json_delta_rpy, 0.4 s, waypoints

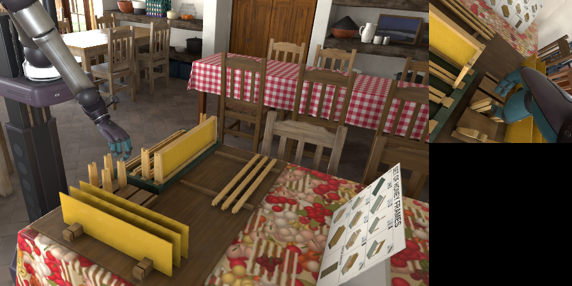R 458 -34 929, 0 0 -100, 100 0 0, 24, tips 15 27 124, 23 66 125, 7 66 126, -10 40 66, -21 39 60. Base. Camera 1234 -802 1526, -41 79 -45, 88 48 5

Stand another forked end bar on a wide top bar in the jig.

{"arm": {"position": {"x": -0.2, "y": 1.0, "z": -42.2}, "grip": 0.14, "thumb": {"thumb_x": 0.0, "thumb_y": 6.3, "thumb_z": -0.8}, "index": {"index_x": 0.1, "index_y": -4.9, "index_z": -0.5}, "middle": {"middle_x": 0.0, "middle_y": -6.4, "middle_z": -0.5}, "ring": {"ring_x": -0.1, "ring_y": 0.0, "ring_z": -0.3}, "little": {"little_x": 0.3, "little_y": 0.0, "little_z": 0.0}}, "base": {"forward": 0.2, "left": 0.0, "turn_left": 0.0}}
